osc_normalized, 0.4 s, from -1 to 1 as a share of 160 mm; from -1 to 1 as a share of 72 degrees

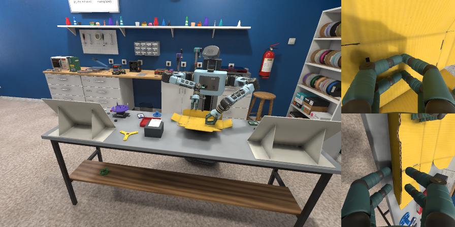R 406 -85 64, 66 1 -75, 75 1 66, 25, tips 19 -21 131, 19 21 131, -19 20 131, -19 -20 131. L 526 54 10, 1 -53 -85, 1 -85 53, 0, tips 19 11 131, 19 -1 125, -19 0 125, -19 11 131. Base. Camera 1760 104 637, -87 -26 -42, -30 96 2

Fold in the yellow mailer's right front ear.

[0.008, -0.005, 0.001, 0.000, 0.000, 0.000, 0.55, 0.000, 0.000, 0.000, 0.000, 0.000, 0.000, 0.000, 0.000, 0.000, 0.000, 0.000, 0.000, 0.001, 0.002, -0.001, 0.000, 0.000, 0.000, 1.00, 0.000, 0.000, 0.000, 0.000, 0.000, 0.000, 0.000, -0.012, -0.002, 0.000, 0.000, 0.000, 0.000, 0.000, 0.000]
